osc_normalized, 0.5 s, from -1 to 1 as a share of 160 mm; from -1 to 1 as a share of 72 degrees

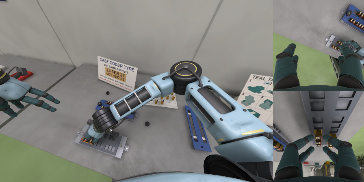R 326 169 53, 19 45 -87, -90 43 2, 24, tips 19 -20 131, 19 20 131, -19 20 131, -19 -20 131. L 382 341 235, 0 0 -100, 0 -100 0, 112, tips 19 66 131, 19 -66 131, -19 -66 131, -19 66 131. Base. Camera 131 -11 539, 66 -11 -74, -17 -99 0

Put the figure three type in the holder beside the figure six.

[0.102, -0.181, 0.134, 0.000, 0.000, 0.003, 0.57, 0.000, 0.000, 0.000, 0.000, 0.000, 0.000, 0.000, 0.000, 0.000, 0.000, 0.000, 0.000, 0.000, 0.000, 0.000, 0.000, 0.000, 0.000, -1.00, 0.000, 0.000, 0.000, 0.000, 0.000, 0.000, 0.000, 0.000, 0.000, 0.000, 0.000, 0.000, 0.000, 0.000, 0.000]
